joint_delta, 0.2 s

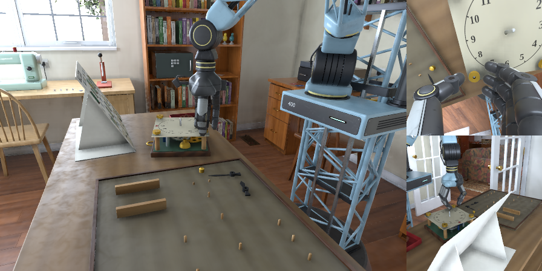R joints -42 32 -57 126 40 43 83, 546 -51 104, 0 0 -100, -59 -81 0, 37, tips 0 -31 176, 30 29 178, 0 29 178, -30 29 178. Torso joints 475. Base. Camera 912 663 396, -42 -83 -38, -89 45 2

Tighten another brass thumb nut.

R542470557499450478275499t500500500i500500500m500500500r500500500 B500500500
